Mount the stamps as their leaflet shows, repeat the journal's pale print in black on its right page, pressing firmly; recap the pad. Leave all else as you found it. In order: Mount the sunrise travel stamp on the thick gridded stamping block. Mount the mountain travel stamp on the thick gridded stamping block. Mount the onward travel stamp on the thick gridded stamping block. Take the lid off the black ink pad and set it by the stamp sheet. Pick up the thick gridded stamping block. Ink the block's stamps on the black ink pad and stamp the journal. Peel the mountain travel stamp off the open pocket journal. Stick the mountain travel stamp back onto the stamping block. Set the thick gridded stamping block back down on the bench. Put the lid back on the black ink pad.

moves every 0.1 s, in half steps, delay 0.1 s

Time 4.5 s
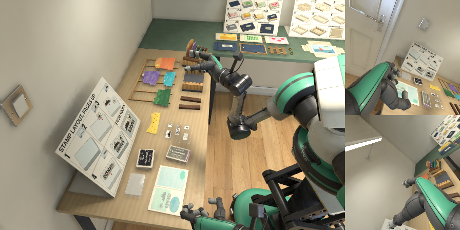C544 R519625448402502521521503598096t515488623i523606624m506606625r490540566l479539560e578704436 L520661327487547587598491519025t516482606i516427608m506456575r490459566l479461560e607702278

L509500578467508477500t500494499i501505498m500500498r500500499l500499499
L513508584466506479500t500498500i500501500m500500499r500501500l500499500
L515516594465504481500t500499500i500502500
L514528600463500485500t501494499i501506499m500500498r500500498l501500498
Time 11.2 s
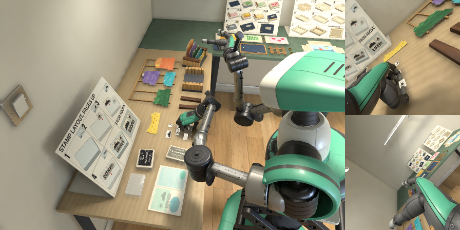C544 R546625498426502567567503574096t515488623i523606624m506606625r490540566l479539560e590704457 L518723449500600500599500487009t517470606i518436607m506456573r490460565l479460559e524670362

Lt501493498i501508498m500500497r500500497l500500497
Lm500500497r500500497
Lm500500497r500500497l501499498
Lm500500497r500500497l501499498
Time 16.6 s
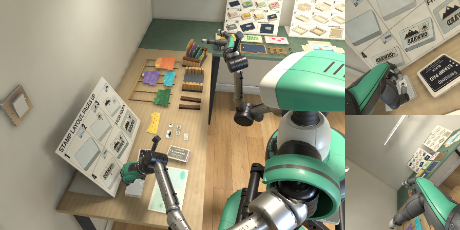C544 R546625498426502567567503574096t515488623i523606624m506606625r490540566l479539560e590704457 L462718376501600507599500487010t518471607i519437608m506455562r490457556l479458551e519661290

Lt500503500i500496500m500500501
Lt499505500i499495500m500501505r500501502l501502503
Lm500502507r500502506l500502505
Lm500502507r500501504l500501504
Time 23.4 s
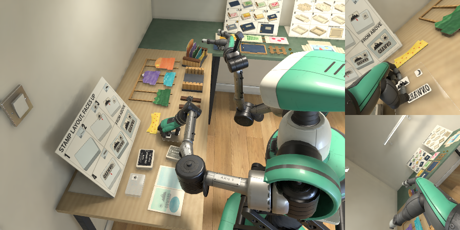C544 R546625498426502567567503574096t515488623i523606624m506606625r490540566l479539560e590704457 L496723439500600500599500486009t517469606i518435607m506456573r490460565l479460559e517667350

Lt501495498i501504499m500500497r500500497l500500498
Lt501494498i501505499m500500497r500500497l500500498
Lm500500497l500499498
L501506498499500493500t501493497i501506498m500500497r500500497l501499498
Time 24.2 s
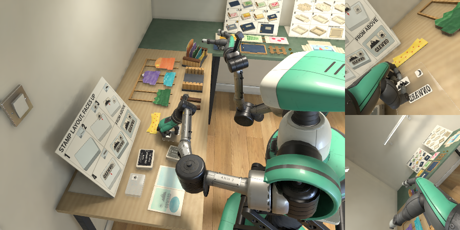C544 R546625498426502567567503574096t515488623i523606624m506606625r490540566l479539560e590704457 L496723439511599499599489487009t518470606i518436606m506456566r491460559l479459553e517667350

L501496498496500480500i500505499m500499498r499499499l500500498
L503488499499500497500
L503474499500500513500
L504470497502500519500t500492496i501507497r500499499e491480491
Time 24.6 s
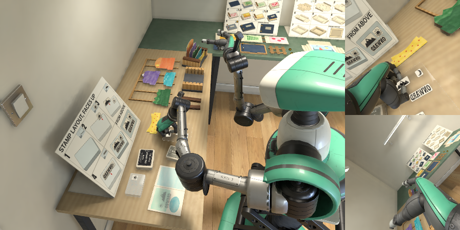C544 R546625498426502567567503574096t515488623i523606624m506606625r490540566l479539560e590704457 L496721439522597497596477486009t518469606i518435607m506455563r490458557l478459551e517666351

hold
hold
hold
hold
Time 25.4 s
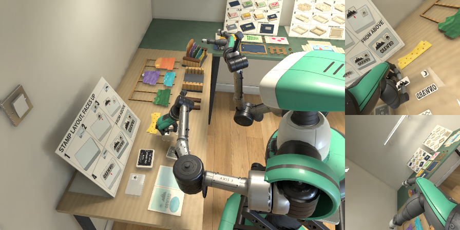C544 R546625498426502567567503574096t515488623i523606624m506606625r490540566l479539560e590704457 L494715435515599499598485486009t518469606i518435607m506455563r490458556l478459551e515663347

L452484406504500506500e478492403
L451484403505500504500e485490397
L450486401505500504500e492490396
L453488400504498506500e500494398
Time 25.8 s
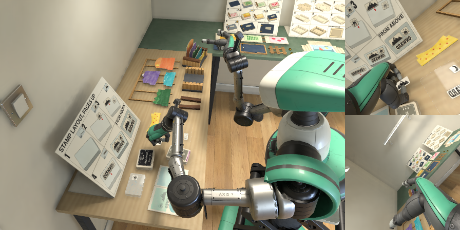C544 R546625498426502567567503574096t515488623i523606624m506606625r490540566l479539560e590704457 L485712416511599502598489486009t518469606i518435607m506455563r490458556l478459551e511662329

L453492400504498506500e508494400
L453492400504498506500e515494403
L450494401504500506500e521492406
L450498401502500505500e525492410
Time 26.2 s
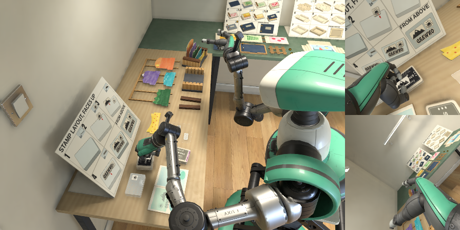C544 R546625498426502567567503574096t515488623i523606624m506606625r490540566l479539560e590704457 L475710396506600505599494487009t518469606i518435607m506455563r490458556l478459551e512661308

L450500401503500504500e530492414
L452504402503500504500e534492421
L457512404502498505500e536494429
L465518417502498505500
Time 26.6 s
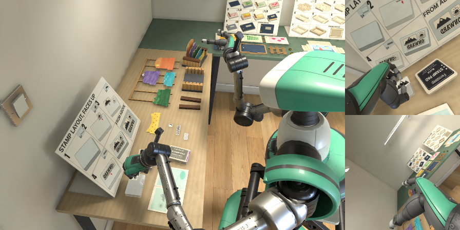C544 R546625498426502567567503574096t515488623i523606624m506606625r490540566l479539560e590704457 L466710378504600507599497486009t518469606i518435607m506455563r490458556l478459551e518659291

L479526448
L491532478
L497524496
L500510500
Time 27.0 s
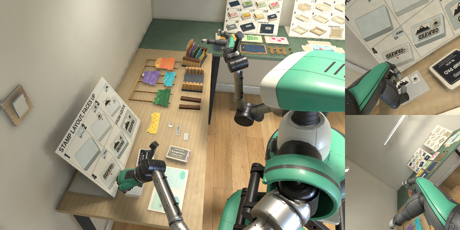C544 R546625498426502567567503574096t515488623i523606624m506606625r490540566l479539560e590704457 L461716366502600508599499487009t518469606i518435607m506455563r490458556l478459551e523659283

L502500501501500503500
hold
hold
L502502501500502500500
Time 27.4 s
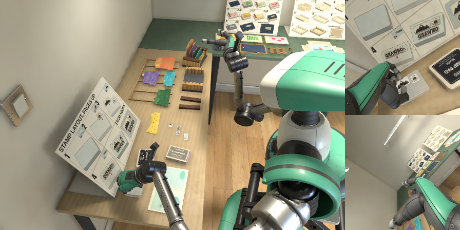C544 R546625498426502567567503574096t515488623i523606624m506606625r490540566l479539560e590704457 L461717366501600508599500487009t518469606i518435607m506455563r490458556l478459551e523660283

L502504501500504500500
L502506501500506500500
L502508501
hold
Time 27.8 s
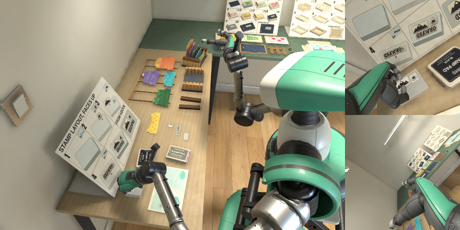C544 R546625498426502567567503574096t515488623i523606624m506606625r490540566l479539560e590704457 L461718366501600508599500484009t518469606i518435607m506455563r490458556l478459551e523660282

Lt499492496r500499500
hold
hold
hold
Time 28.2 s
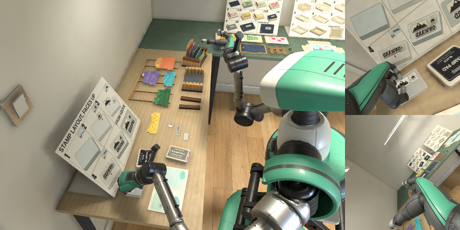C544 R546625498426502567567503574096t515488623i523606624m506606625r490540566l479539560e590704457 L461718366501600508599500484009t517469606i518435607m506455563r490457556l478459551e523660282

L501500498500496500500
L499500497500492500500
hold
L500498500500496500500
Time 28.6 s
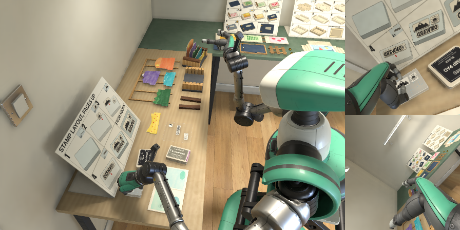C544 R546625498426502567567503574096t515488623i523606624m506606625r490540566l479539560e590704457 L461718366501600508599500487009t517469606i518435607m506455563r490457556l478459551e523661283

hold
hold
Lt500494497i501506498
Lt500498499i500502499
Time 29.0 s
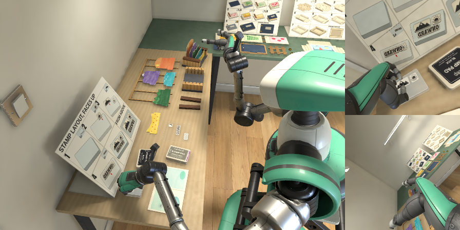C544 R546625498426502567567503574096t515488623i523606624m506606625r490540566l479539560e590704457 L461718366501600508599500488009t517469606i518435607m506455563r490457556l478459551e523661283

Lt500501500i500499500
Lt500502500
Lt500503501i500497500
Lt500506501i500496500m500501504r500502503l500500502
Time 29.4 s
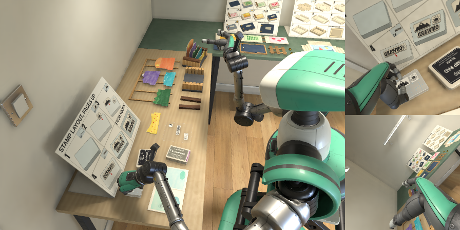C544 R546625498426502567567503574096t515488623i523606624m506606625r490540566l479539560e590704457 L461718366501600508599500488010t516470606i518434607m506455563r490457556l478459551e523661283

Lm500502507r500501503l500501503
Lt500503499m500502507r500502507l501502506
Lm500500506r500501505l500501503
Lm500499504r500500504
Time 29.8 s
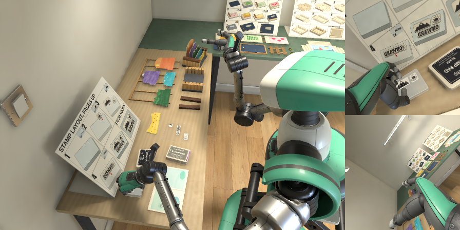C544 R546625498426502567567503574096t515488623i523606624m506606625r490540566l479539560e590704457 L461718366501600508599500488016t517475606i517431607m506457570r490459562l479460555e523661283

L500498500m500499503r500500502l500500502
L500494500r500500502
L500490500
L500488500497500496500r500501501l500500502
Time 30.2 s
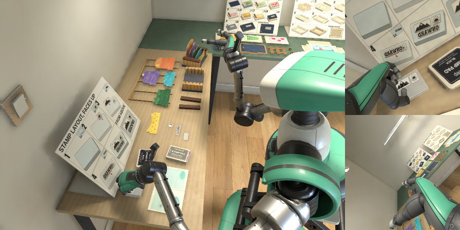C544 R546625498426502567567503574096t515488623i523606624m506606625r490540566l479539560e590704457 L461718366501600508599500488017t517475606i517430607m506456574r490459565l478460558e523661283

L504488500497502492500
L523492493496502489500l501500501
L540500486494500488500
L535506488496500489500
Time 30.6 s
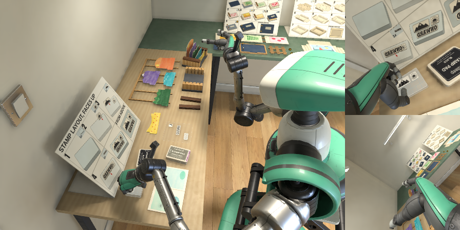C544 R546625498426502567567503574096t515488623i523606624m506606625r490540566l479539560e590704457 L464716365506600506599495488017t517475606i517430607m506456574r490460566l479460559e523660283

L515510496497500492500
L502512501498500495500
L499510502
Li499500501
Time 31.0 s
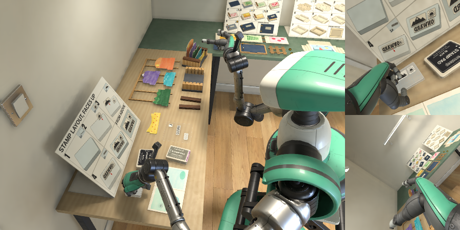C544 R546625498426502567567503574096t515488623i523606624m506606625r490540566l479539560e590704457 L467718364511599504599490488016t517475606i518431607m506456574r490460566l479460559e523660282

L501504498
L501490498i499499502
L503476499
L504464506
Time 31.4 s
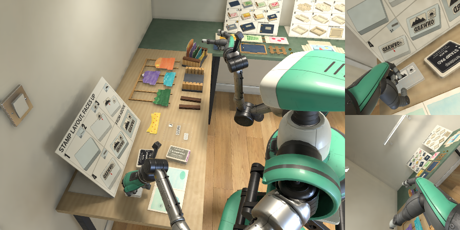C544 R546625498426502567567503574096t515488623i523606624m506606625r490540566l479539560e590704457 L467717364511599504599490488016t517475606i517431608m506456574r490460566l479460559e523660282

L510464520i500500499e490486511
L523478549499500502500e478492532
L535492575
L545500592499500502500
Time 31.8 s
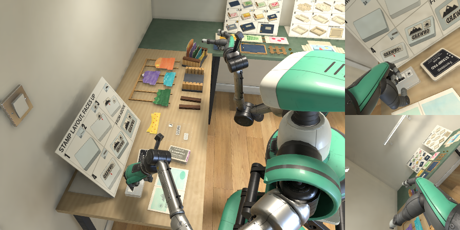C544 R546625498426502567567503574096t515488623i523606624m506606625r490540566l479539560e590704457 L471711371510599504599490488017t516475606i517430607m506456574r490460566l479460559e521658285

L546500598498500504500
L551502598498500504500
L552502596498500504500e473508585
L552502596500502504500e477506589
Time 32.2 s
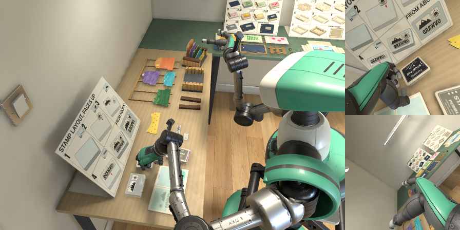C544 R546625498426502567567503574096t515488623i523606624m506606625r490540566l479539560e590704457 L480711390508600503599492488017t516475606i517430607m506456574r490460566l479460559e514661299

L551500598499502506500e483504592
L551502598e489508597
L549500597500500504500e495506599
L550504595500500504500e503506601
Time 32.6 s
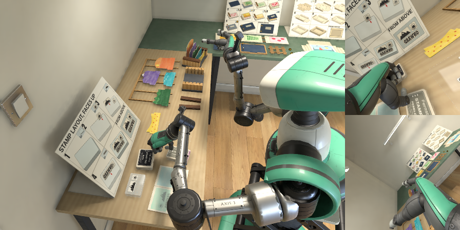C544 R546625498426502567567503574096t515488623i523606624m506606625r490540566l479539560e590704457 L490712410505600502599495488017t517475606i517430607m506456574r490460566l479460559e511662318

L549504597499500506500e509506602
L549502597e517504603
L550506595498500504500e524504602
L547506591e531502597
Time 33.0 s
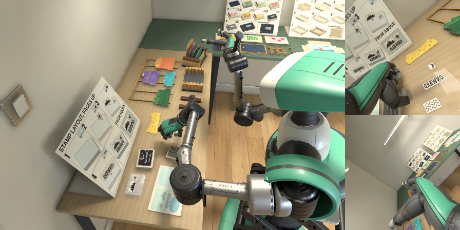C544 R546625498426502567567503574096t515488623i523606624m506606625r490540566l479539560e590704457 L499713430502600501599498488017t517475606i517430607m506456574r490460566l479460559e512663339

L543510582e535504585
L528516558501500503500
L517522530
L506516510
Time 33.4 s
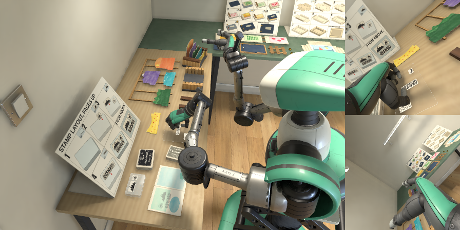C544 R546625498426502567567503574096t515488623i523606624m506606625r490540566l479539560e590704457 L506715445500600500599500488017t517475606i517430607m506456574r490460566l479460559e519664356

hold
L500500500500502500500
hold
hold
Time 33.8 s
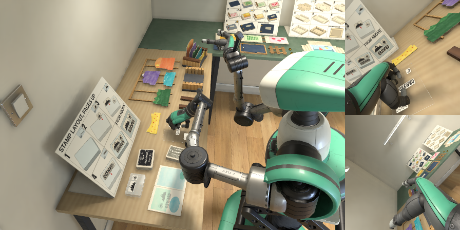C544 R546625498426502567567503574096t515488623i523606624m506606625r490540566l479539560e590704457 L507717445500600500599500487017t517475606i517430607m506456574r490460566l479460559e520665357

L500510500t500499500i500502500
L501520498t500498500
L503526499t501499500
L503522499
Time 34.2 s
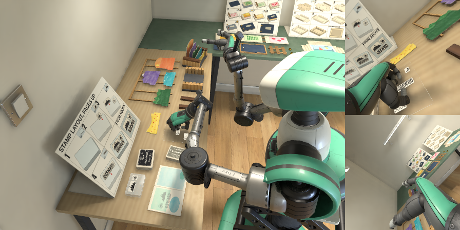C544 R546625498426502567567503574096t515488623i523606624m506606625r490540566l479539560e590704457 L507720445500600500599500487015t517474606i517432607m506456574r490460566l479460559e520666357

L502518501
L500514500
L500508500
hold
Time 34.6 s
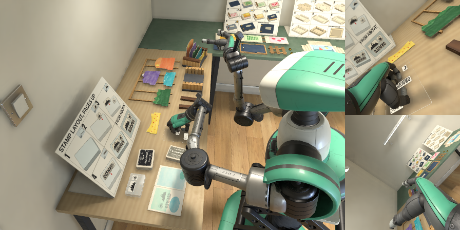C544 R546625498426502567567503574096t515488623i523606624m506606625r490540566l479539560e590704457 L507723445500600500599500487014t517474606i517432607m506456574r490460566l479460559e521668357

Li500499501
hold
Lt500499500i500502501
L500504500t500496501i500504501
L500506500
Lt500496500i500504501
L501506498i500504501
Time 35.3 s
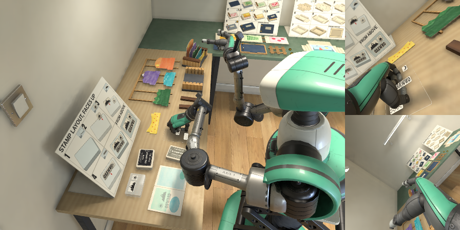C544 R546625498426502567567503574096t515488623i523606624m506606625r490540566l479539560e590704457 L507723445500600500599500487010t517471606i518436607m506456574r490460566l479460559e521668357

Lt500498500i500504501
Lt500498501i500504501
Lt500497501i500504501
Lt500501500i500500501
Lt501498498i501503498m500500499r500500499
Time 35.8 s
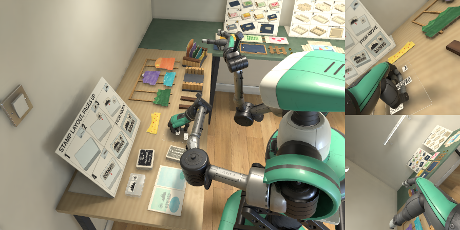C544 R546625498426502567567503574096t515488623i523606624m506606625r490540566l479539560e590704457 L507723445499600500599501487005t517468607i518440608m506456574r490460566l479460559e521668357

Li501504498m500500497r500500497l500500498
Lt500496498
Li500505499m500500497r500500497l500500497
Lt500496498i501506498m500500497r500500497
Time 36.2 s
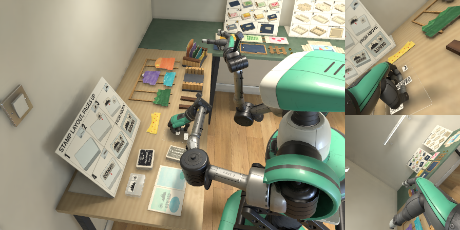C544 R546625498426502567567503574096t515488623i523606624m506606625r490540566l479539560e590704457 L507723445499600500599501487005t518468606i518440607m506456571r490460563l479460557e521668357

L503506499499500497500t500495498m500500497r500500497l500500498
L501506498498500486500i501507497m500500497l500499498
L500506500495502473500t500494497m500500497r500499498l501499498
L498506499494502466500t500493496i501508497m500500497r500499498l501499498
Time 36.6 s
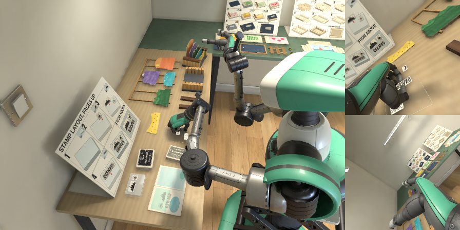C544 R546625498426502567567503574096t515488623i523606624m506606625r490540566l479539560e590704457 L507723445505600500599495487005t518468607i518440607m506456567r490460560l479460554e520668357

L500504500495500464500
L501500498495500473500t500492496i501507498m500499498r499499498l500500498e500496504
L503494499
L504482497499500506500
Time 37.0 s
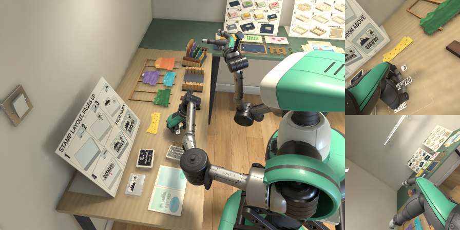C544 R546625498426502567567503574096t515488623i523606624m506606625r490540566l479539560e590704457 L507722445523597497596477487005t518468607i518440607m506456565r490459558l479459553e521668358

L503470499503500517500m500499499r500499499l500499499
L503474499503500517500
hold
hold
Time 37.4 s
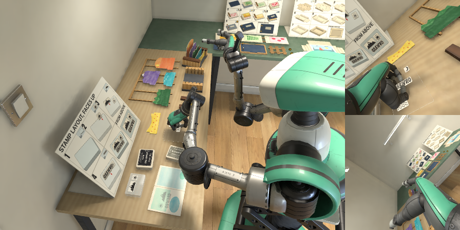C544 R546625498426502567567503574096t515488623i523606624m506606625r490540566l479539560e590704457 L507718445515599498598485487005t518468607i518440608m506454563r490458556l478458551e520666357

hold
L491490487
L482482469502500501500
L462480440503500504500
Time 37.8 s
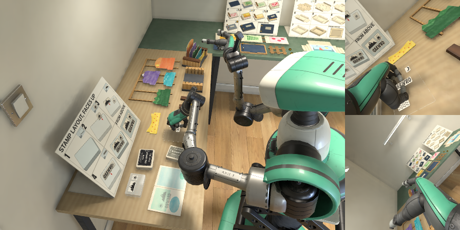C544 R546625498426502567567503574096t515488623i523606624m506606625r490540566l479539560e590704457 L506717444515599498598485487005t518468607i518440608m506454563r490458556l478458551e519666357

L451484417504500506500e466492413
L445486403504498506500e467490398
L445486398504498506500e474490392
L445490396504500506500e482496389
